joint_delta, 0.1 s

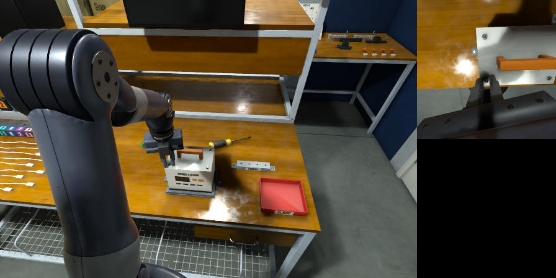R joints -3 28 97 0 56 167, 459 19 150, -2 0 -100, 27 -96 0, 15. Torso joints 575. Base. Camera -9 -187 710, 72 11 -68, 13 -99 -3

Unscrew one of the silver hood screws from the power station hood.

R500501500500500500485 B500500500
